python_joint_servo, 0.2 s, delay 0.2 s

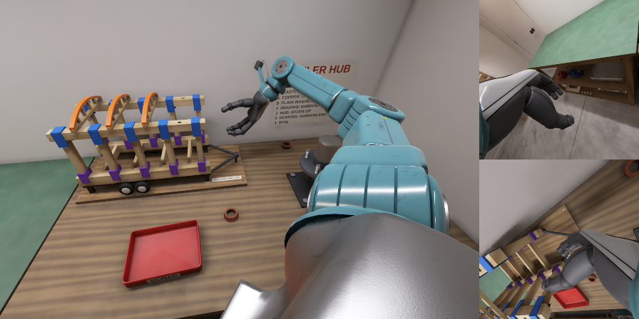R joints -14 78 33 69 114 -81 100, 441 -583 188, 66 72 -21, -4 -25 -97, 69, tips 15 5 125, 21 88 126, 4 89 126. L joints 60 81 -42 120 68 -73 38, 469 380 192, 0 0 -100, -100 0 0, 50, tips 15 -14 124, 22 -80 125, 4 -79 126. Torso joints 313. Base. Head -60 39. Camera 109 -74 519, 39 -67 -63, -87 -50 0
right.servo_j([-0.236, 1.370, 0.572, 1.211, 1.985, -1.409, 1.749])
right.gripper.move(0.069)
right.move_thumb(0.015, 0.005, 0.125)
right.move_index(0.021, 0.088, 0.126)
right.move_middle(0.004, 0.089, 0.126)
left.servo_j([1.044, 1.406, -0.737, 2.095, 1.189, -1.272, 0.664])
left.gripper.move(0.050)
left.move_thumb(0.015, -0.014, 0.124)
left.move_index(0.022, -0.080, 0.125)
left.move_middle(0.004, -0.079, 0.126)
torso.move(0.313)
base.move(0.000, 0.000, 0.000)
head.move(-1.052, 0.682)

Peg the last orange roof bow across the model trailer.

right.servo_j([-0.373, 1.283, 0.899, 1.179, 1.563, -1.640, 1.389])
right.move_thumb(0.015, 0.004, 0.125)
right.move_index(0.021, 0.089, 0.126)
left.servo_j([1.044, 1.405, -0.738, 2.094, 1.188, -1.273, 0.664])
left.move_thumb(0.015, -0.013, 0.124)
left.move_middle(0.004, -0.080, 0.125)
